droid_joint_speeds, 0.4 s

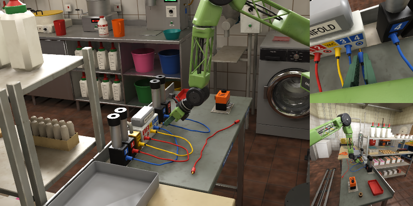R joints 3 56 118 35 -40 -5, 891 -130 52, 58 -40 -71, -57 -82 0, 12. Torso joints 768. Base. Camera 1205 1421 845, -16 -91 -39, -98 20 -7

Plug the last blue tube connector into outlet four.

[0.01, 0.03, -0.04, 0.03, 0.01, -0.03, 1.00, 0.000, 0.000, 0.000, 0.000]
